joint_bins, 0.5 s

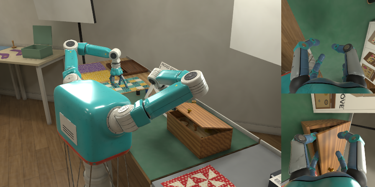R joints 114 59 -85 128 -100 87 -28, 445 -168 182, 54 -13 -83, 40 -83 39, 67, tips 0 -40 123, 40 0 123, 0 40 123, -39 0 123. L joints 125 88 -109 120 -66 80 69, 388 329 163, 1 0 -100, 94 35 1, 29, tips 0 21 123, 37 0 123, 0 -21 123, -75 0 122. Torso joints 331. Base. Camera -506 -1099 825, 56 73 -40, 79 -62 -3

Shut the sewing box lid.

124 120 117 145 112 127 153 132 128 128 128 128 128 128 128 128 128 128 128 128 129 128 128 128 129 129 128 61 128 128 128 128 128 128 128 128 128 128 128 128 127 128 128 128
